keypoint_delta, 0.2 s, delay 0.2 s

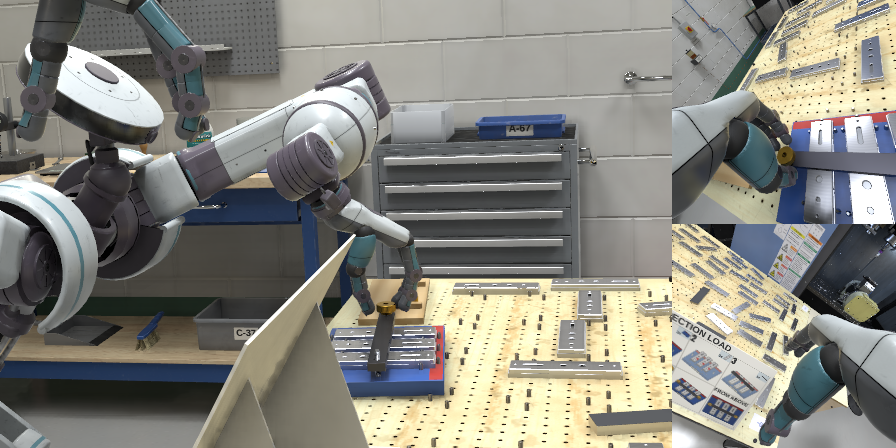R -191 77 905, 0 100 0, 98 0 -22, 119, tips 21 -14 152, 30 130 154, 6 130 155. L 50 448 1655, 0 100 0, -91 0 -41, 36, tips 22 -30 153, 34 -86 155, 9 -86 154. Camera 521, -1 19 98, 100 6 0

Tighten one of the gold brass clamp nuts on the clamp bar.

R500501499500500500500500499t500500500i500500500m500500500 L500501499517500509483500491t500491500i500510499m500509500
